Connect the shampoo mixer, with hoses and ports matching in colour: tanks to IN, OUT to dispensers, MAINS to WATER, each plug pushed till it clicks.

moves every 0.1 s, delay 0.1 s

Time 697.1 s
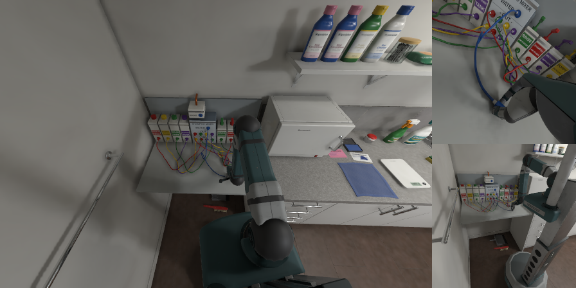C549 R522733373492600503499497600003t520533624i516558625m507545564e530594349 E490549

R500504504502484488500
R500504505502483488500
R500504505503483488500
R500504505504484488500
R500505504505484488500
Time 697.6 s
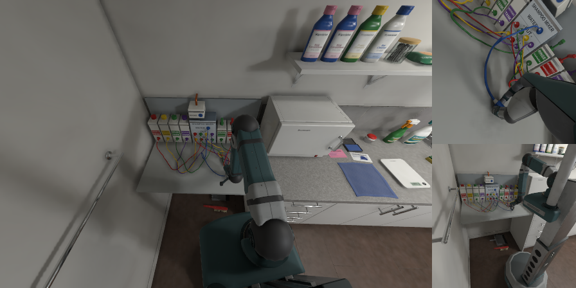C549 R521732376511599507470496595003t521533624i516559625m507545563e528593349 E490549

R500505504505484488500
R501506504506484488500
R501506504507484488500
R501506503508485488500
R501506503509485488500
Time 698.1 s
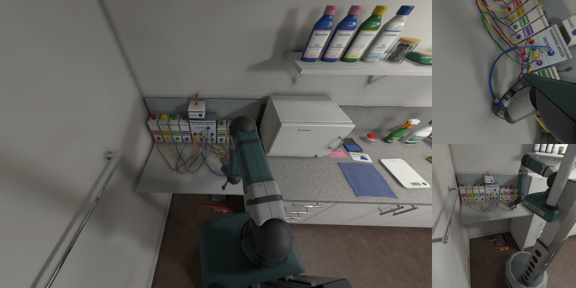C549 R521732378527594522445496583002t519535624i516560626m507545563e526594349 E490549

R501507503510486488500
R501507504510487488500
R500506504511488488500t501509498
R500505503511489490500
R499505503509491492500t503507498i502490497
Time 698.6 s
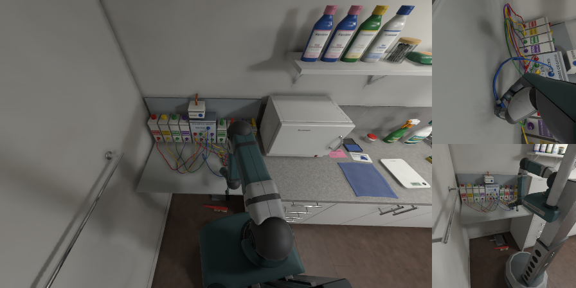C549 R522733380537581545426496567002t515535623i515560626m507545563e524601350 E490549

R499504502505495495500t501503499i501497499
Rt501499500i500501500
R500503501t500497500i499503500
Ri499503500
hold
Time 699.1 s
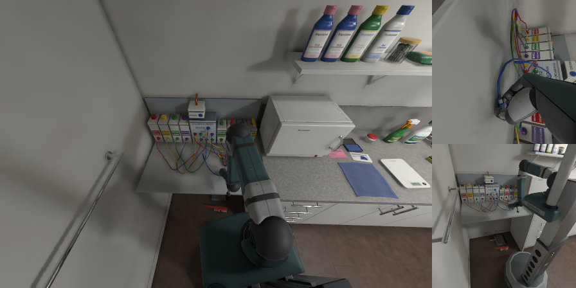C549 R522733381539575553422497563005t515534623i515563626m507545563e523604350 E490549

hold
Rt501497501i500501500
hold
hold
R500502500500500500500i501497499m500499511
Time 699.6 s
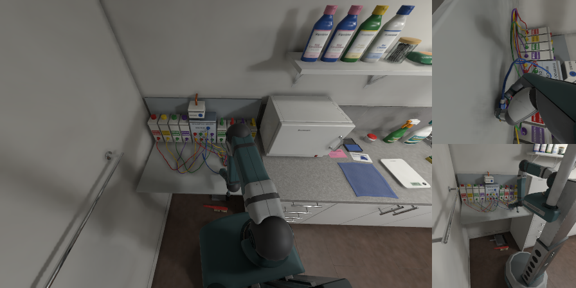C549 R522733381539575553422496563006t514533623i515564626m507545563e523605350 E490549

Rt501502500i501492498m500498510
Rt502507499i502488497m500499505
Rt502509498i502488497m500500497
Rt503510497m500500497
Rt503511497m500500497
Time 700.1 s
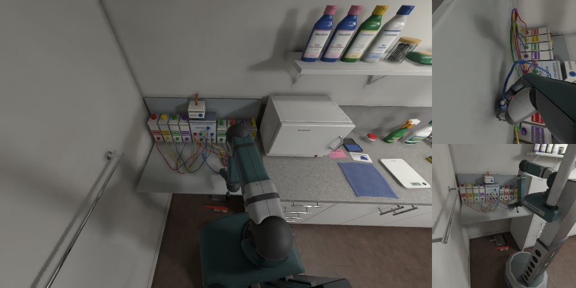C549 R522733381539575553422496563004t514533624i516561625m507543569e523605350 E490549

Rm500500497
hold
Rt503510497m500500497
hold
Rm500501498
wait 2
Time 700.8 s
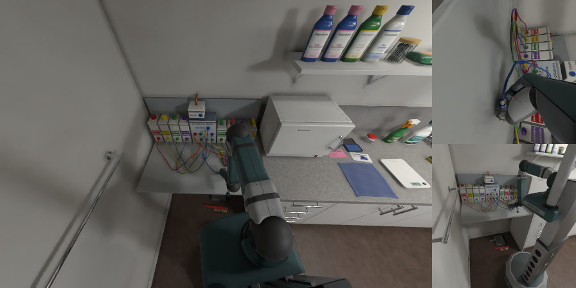C549 R522733381539575553422496563003t514534623i516560625m507544564e523605350 E490549

Rt504518494i503483494
Rt505527488i505474488
Rt505528488i505473488
Ri505472487m500501499
hold
R500499500
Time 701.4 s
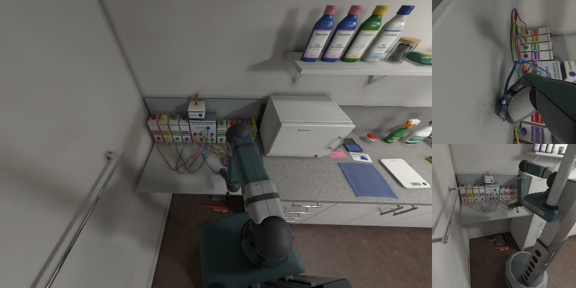C549 R522733381539575553422496563000t516543621i517552623m507545563e523605350 E490549

R499491501t503519491i504479489
R497481504500499499500
R492468510499496497500
R487460515498494495500t503520491i504479489
R482458521497491492500
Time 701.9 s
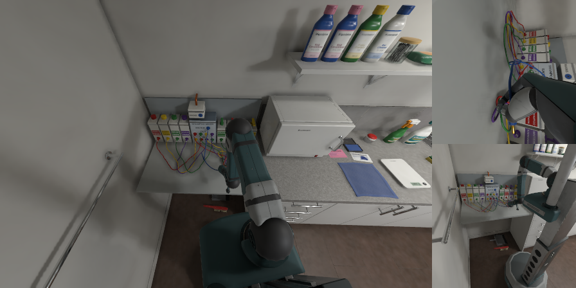C549 R519724383539575554420499560000t515543621i517551623m507545563e522597348 E490549

R480461523496489490500i504478489
R486474516497492493500t504521490
R494489506i504477488
Rt504522490
R500500500500500500500i504477487
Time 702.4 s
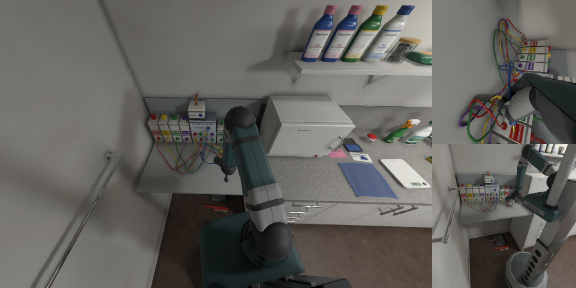C549 R513710391541573555414510550000t515543621i518551624m507545563e520579341 E490549

R500500500i504476487
hold
Rt504523489
R500503500500501501500
R500507499499503503500
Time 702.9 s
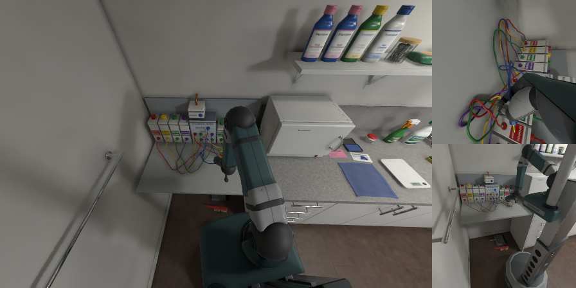C549 R513710391541573555414510550000t514543622i517551624m507545563e520579341 E490549

R500511498498505505500i505475486
R500514498497507507500
R500516499497508508500
R500518499497508508500
R500519498497508508500
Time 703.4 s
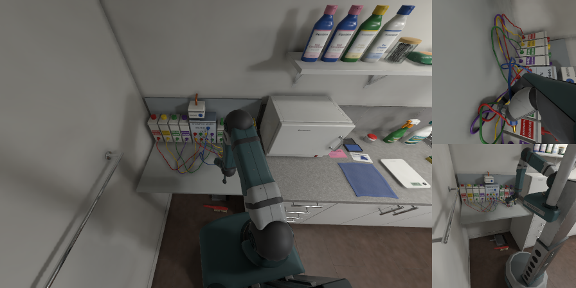C549 R513717390538579548419503559000t514543622i517551624m507545563e520584343 E490549

R500520498497508508500
R500522498497507507500
R500523498497506506500
R500520499498504504500t504521490i504478488
R500515499499502502500t503506497i502493496m500498503
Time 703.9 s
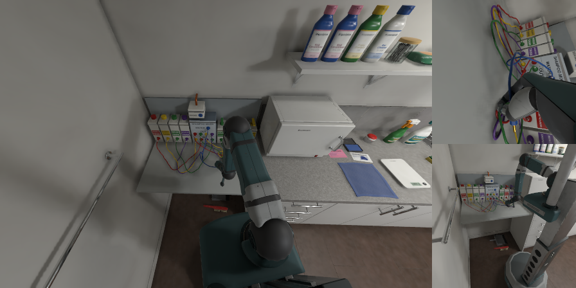C549 R513729388533586539427497568000t514543622i517551624m507545563e520593347 E490549

R500509499t502487502i499513501m500496506
R500504500t501479502i497521501m499497509
Rm499499507
Rm500501503
Rm500501502
